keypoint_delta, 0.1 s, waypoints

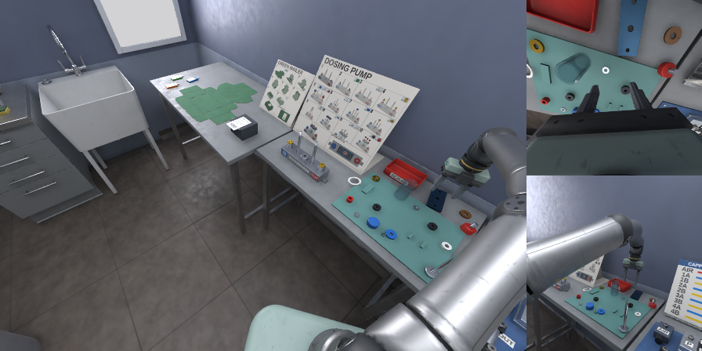R 653 604 474, -8 100 -4, 86 5 -51, 56. Base. Camera 730, 0 74 67, 100 0 0

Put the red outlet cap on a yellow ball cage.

R522509477509501518497500501 B500500500
